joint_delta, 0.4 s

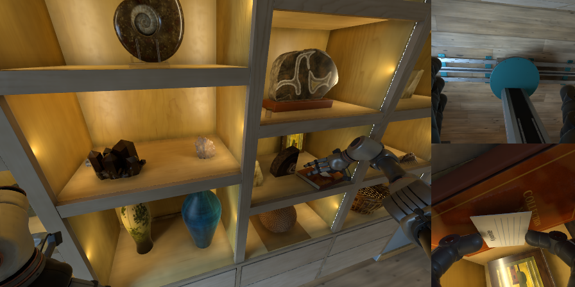R joints 69 55 -45 18 -94 65 56, 693 -734 967, 55 5 -84, 17 97 17, 42, tips 0 -30 129, 23 83 143, 0 30 131, -23 82 143. L joints 103 57 -101 129 -86 79 -19, 384 213 1016, 5 -9 -99, 1 -100 9, 126, tips 0 76 145, 23 -74 147, 0 -74 147, -23 -74 147. Torso joints 708. Base. Camera 139 -25 1470, 87 -24 -43, -27 -96 0

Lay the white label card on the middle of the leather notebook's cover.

R497495500493501492501485t500505498i500500500m500493497r500500500 L500500500499500500499500
